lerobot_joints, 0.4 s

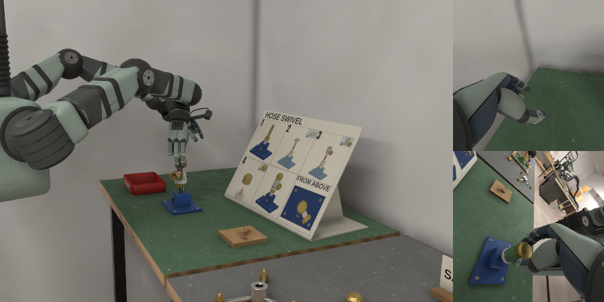R joints 119 -13 7 50 -59 -111 -148, 506 -94 137, 0 0 -100, -70 -72 0, 33, tips 12 15 104, 20 59 105, 5 61 106, -8 34 55. L joints 123 7 28 67 21 -6 29, 733 116 154, 31 -49 -81, -85 -53 0, 33, tips 13 -7 105, 12 -70 105, 5 -36 62, -9 -34 55. Torso joints 696. Base. Camera -289 -1190 442, 65 73 -20, 75 -66 1
{"right_j1.pos": 119.5, "right_j2.pos": -13.3, "right_j3.pos": 7.4, "right_j4.pos": 50.1, "right_j5.pos": -58.8, "right_j6.pos": -111.0, "right_j7.pos": -148.4, "right_grip.pos": 40, "right_thumb_x.pos": 12.1, "right_thumb_y.pos": 15.1, "right_thumb_z.pos": 104.5, "right_index_x.pos": 20.0, "right_index_y.pos": 59.5, "right_index_z.pos": 105.3, "right_middle_x.pos": 5.3, "right_middle_y.pos": 61.0, "right_middle_z.pos": 105.6, "right_ring_x.pos": -8.1, "right_ring_y.pos": 34.0, "right_ring_z.pos": 55.4, "left_j1.pos": 123.2, "left_j2.pos": 7.5, "left_j3.pos": 28.3, "left_j4.pos": 66.8, "left_j5.pos": 21.2, "left_j6.pos": -6.2, "left_j7.pos": 28.9, "left_grip.pos": 41, "left_thumb_x.pos": 13.0, "left_thumb_y.pos": -7.5, "left_thumb_z.pos": 104.6, "left_index_x.pos": 12.5, "left_index_y.pos": -70.0, "left_index_z.pos": 105.2, "left_middle_x.pos": 5.4, "left_middle_y.pos": -36.3, "left_middle_z.pos": 62.3, "left_ring_x.pos": -8.6, "left_ring_y.pos": -33.7, "left_ring_z.pos": 55.2, "t1.pos": 695.5, "forward.pos": 0.0, "left.pos": 0.0, "turn_left.pos": 0.0}

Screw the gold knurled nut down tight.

{"right_j1.pos": 118.3, "right_j2.pos": -9.5, "right_j3.pos": 12.9, "right_j4.pos": 49.5, "right_j5.pos": -45.3, "right_j6.pos": -111.6, "right_j7.pos": -145.5, "right_grip.pos": 17, "right_thumb_x.pos": 14.1, "right_thumb_y.pos": 40.5, "right_thumb_z.pos": 97.4, "right_index_x.pos": 18.6, "right_index_y.pos": 48.2, "right_index_z.pos": 102.2, "right_middle_x.pos": 4.4, "right_middle_y.pos": 48.8, "right_middle_z.pos": 101.4, "right_ring_x.pos": -8.1, "right_ring_y.pos": 34.0, "right_ring_z.pos": 52.1, "left_j1.pos": 123.2, "left_j2.pos": 7.5, "left_j3.pos": 28.3, "left_j4.pos": 66.8, "left_j5.pos": 21.2, "left_j6.pos": -6.2, "left_j7.pos": 28.9, "left_grip.pos": 41, "left_thumb_x.pos": 13.0, "left_thumb_y.pos": -6.9, "left_thumb_z.pos": 104.5, "left_index_x.pos": 13.2, "left_index_y.pos": -70.3, "left_index_z.pos": 105.1, "left_middle_x.pos": 5.5, "left_middle_y.pos": -36.3, "left_middle_z.pos": 62.4, "left_ring_x.pos": -8.6, "left_ring_y.pos": -33.7, "left_ring_z.pos": 55.3, "t1.pos": 695.5, "forward.pos": 0.0, "left.pos": 0.0, "turn_left.pos": 0.0}
